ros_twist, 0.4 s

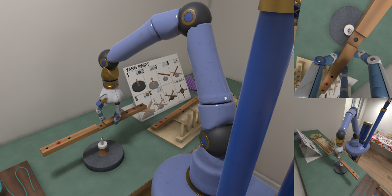R 481 95 981, 0 0 -100, 100 1 0, 42, tips 0 -18 150, 27 22 149, -27 22 149. Base. Camera -169 472 1471, 67 -58 -47, -65 -76 1

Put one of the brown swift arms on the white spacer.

twist: {linear: {x: 0.001, y: 0.017, z: -0.004}, angular: {x: 0.00, y: 0.02, z: 0.00}}
gripper: {position: 0.028}
thumb: {thumb_x: 0.000, thumb_y: 0.000, thumb_z: 0.000}
index: {index_x: 0.000, index_y: 0.000, index_z: 0.000}
middle: {middle_x: 0.000, middle_y: 0.000, middle_z: 0.000}
cmd_vel: {linear: {x: 0.000, y: 0.000}, angular: {z: 0.000}}
